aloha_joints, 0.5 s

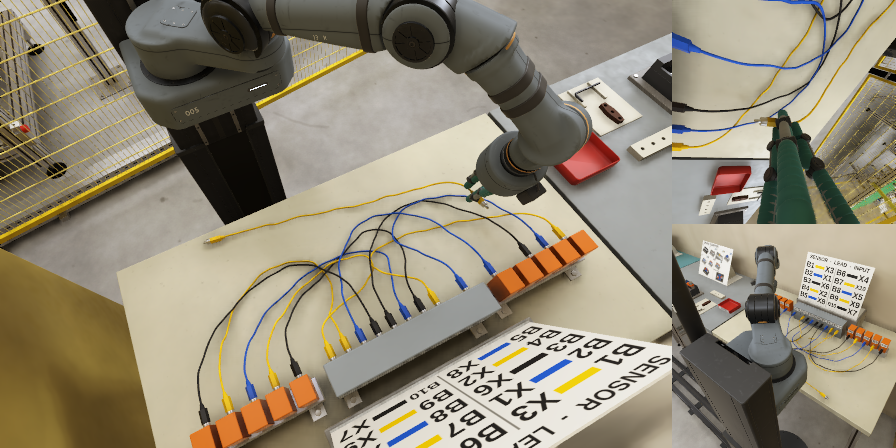R joints -49 11 70 57 -6 75 32, 467 447 984, -27 8 -96, -38 -93 3, 19. Torso joints 937. Base. Camera 730 12 1683, -42 17 -89, 44 90 -4
[-0.856, 0.188, 1.226, 0.990, -0.100, 1.304, 0.555, 0.15, 0.937, 0.000, 0.000, 0.000]

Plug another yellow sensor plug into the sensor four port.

[-0.842, 0.204, 1.240, 0.959, -0.072, 1.299, 0.626, 0.08, 0.937, 0.000, 0.000, 0.000]
